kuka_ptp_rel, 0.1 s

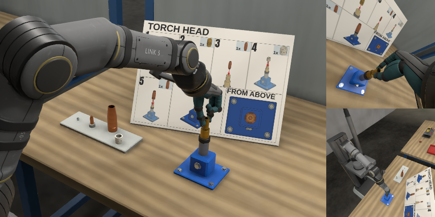R joints 50 22 41 98 -27 30 18, 557 -125 155, 0 -1 -100, 97 -25 1, 3, tips 11 28 105, 14 50 107, 6 37 61. Torso joints 531. Base. Camera -166 -500 660, 71 49 -51, 57 -82 2

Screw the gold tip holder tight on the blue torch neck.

GRIP(0.3)
SET_thumb({thumb_x 0.2, thumb_y -6.1, thumb_z 1.1})
SET_index({index_x -0.9, index_y 6.3, index_z 1.1})
